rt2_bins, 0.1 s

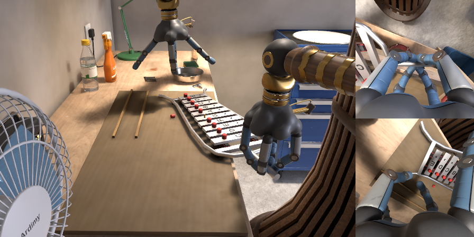R 563 -219 143, -9 -1 -100, 1 100 -1, 23, tips 0 -21 179, 143 0 160, 0 21 179, -145 0 158. L 317 257 33, 0 0 -100, -93 38 0, 15, tips 0 19 176, 11 8 173, -8 -16 175, -18 -6 176. Base. Camera 534 932 499, 1 -90 -44, -100 -1 0

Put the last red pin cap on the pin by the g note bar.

0 129 146 123 128 129 139 225 128 128 128 128 128 128 128 128 128 128 128 128 128 128 128 128 128 128 255 128 128 128 128 128 128 128 128 128 128 128 128 128 128 128
